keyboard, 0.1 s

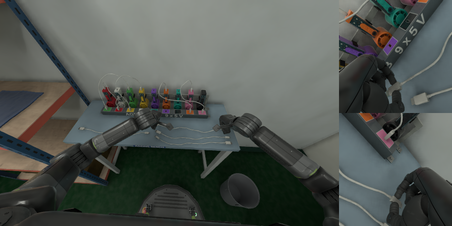R 300 546 349, 16 99 1, -4 -1 100, 1, tips 18 36 106, 18 58 107, 7 45 63, -10 42 56, -21 41 51. L -81 546 380, -14 99 6, -29 1 -96, 3, tips 17 -34 106, 19 -60 108, 6 -44 63, -10 -41 57, -22 -41 51. Base. Camera 580, 0 76 65, 100 0 0

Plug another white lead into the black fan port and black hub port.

R> x1 L> x3
